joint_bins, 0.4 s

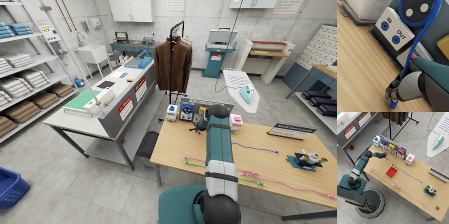R joints 15 65 90 -12 -6, 662 -146 846, -1 -6 -100, 98 -18 0, 0, tips 11 42 125, 17 49 125, 6 45 63. Torso joints 769. Base. Camera 22 167 1726, 72 -5 -69, -7 -100 0

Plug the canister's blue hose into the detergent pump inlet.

135 139 121 124 143 0 128 133 125 129 124 126 128 128 128 128 128 128 128
